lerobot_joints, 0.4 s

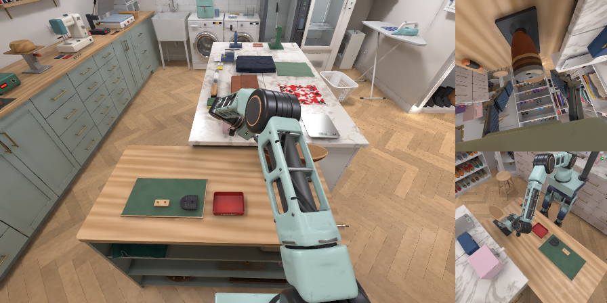R joints -7 64 18 63 -66 88 -48, 646 -51 196, 0 -81 -59, 100 -1 1, 96. Torso joints 444. Base. Camera 2 136 764, 72 1 -69, 2 -100 0
{"j1.pos": -6.6, "j2.pos": 63.9, "j3.pos": 18.4, "j4.pos": 62.6, "j5.pos": -66.3, "j6.pos": 88.4, "j7.pos": -47.7, "grip.pos": 70, "t1.pos": 444.2, "forward.pos": 0.0, "left.pos": 0.0, "turn_left.pos": 0.0}

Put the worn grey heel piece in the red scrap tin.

{"j1.pos": -6.7, "j2.pos": 64.0, "j3.pos": 18.3, "j4.pos": 62.6, "j5.pos": -66.3, "j6.pos": 88.3, "j7.pos": -47.6, "grip.pos": 41, "t1.pos": 444.2, "forward.pos": 0.0, "left.pos": 0.2, "turn_left.pos": 0.0}
